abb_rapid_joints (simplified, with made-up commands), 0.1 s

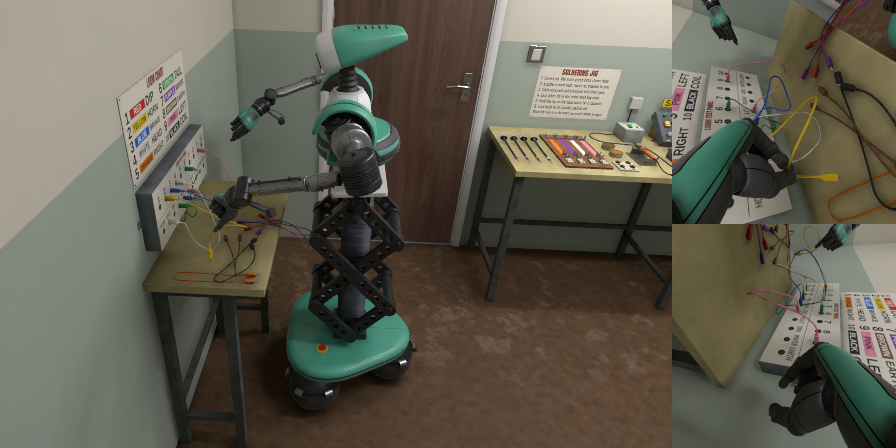R joints 72 93 -84 118 127 -24 -114, 479 -297 979, 75 0 -66, 0 100 1, 11, tips 15 29 124, 15 65 125, 6 44 74, -10 40 66, -22 39 60. L joints 68 105 -82 123 123 -33 -101, 399 347 955, 55 8 -83, -11 99 2, 0, tips 15 -40 125, 17 -51 126, 6 -45 63, -10 -43 56, -22 -42 51. Torso joints 289. Base. Camera 35 1625 1768, 1 -85 -52, -100 -3 4
T_ROB_R: MoveAbsJ [71.8,93.2,-84.0,118.1,127.2,-23.8,-113.5], v10, fine, tool0;
T_ROB_R: g_MoveTo 10.7;
T_ROB_R: Set_thumb [14.8,28.7,124.5];
T_ROB_R: Set_index [15.2,65.0,125.3];
T_ROB_R: Set_middle [6.1,43.7,74.0];
T_ROB_R: Set_ring [-10.3,40.2,65.9];
T_ROB_R: Set_little [-21.5,39.0,59.8];
T_ROB_L: MoveAbsJ [68.3,105.2,-82.5,123.4,123.3,-33.3,-100.8], v10, fine, tool0;
T_ROB_L: g_MoveTo 0.0;
T_ROB_L: Set_thumb [15.5,-39.9,125.2];
T_ROB_L: Set_index [17.3,-51.5,125.7];
T_ROB_L: Set_middle [6.3,-44.9,63.0];
T_ROB_L: Set_ring [-10.1,-43.4,55.7];
T_ROB_L: Set_little [-21.6,-41.6,50.8];
Set_torso [289.4];
Set_base [0.0,0.0,0.0];

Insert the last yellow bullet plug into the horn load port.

T_ROB_R: MoveAbsJ [71.8,93.1,-84.0,118.1,127.1,-23.8,-113.4], v10, fine, tool0;
T_ROB_R: g_MoveTo 10.2;
T_ROB_R: Set_thumb [15.0,28.8,124.5];
T_ROB_R: Set_index [15.5,64.3,125.5];
T_ROB_R: Set_middle [5.8,43.0,73.3];
T_ROB_R: Set_ring [-10.4,40.4,65.9];
T_ROB_R: Set_little [-21.3,38.9,59.8];
T_ROB_L: MoveAbsJ [64.5,104.2,-88.3,123.7,119.3,-23.4,-106.1], v300, fine, tool0;
T_ROB_L: Set_thumb [16.0,-51.2,121.5];
T_ROB_L: Set_index [18.6,-41.0,122.3];
T_ROB_L: Set_middle [6.3,-45.0,62.9];
T_ROB_L: Set_ring [-10.2,-43.7,55.4];
T_ROB_L: Set_little [-21.1,-41.6,50.8];
Set_base [0.2,0.1,0.0];
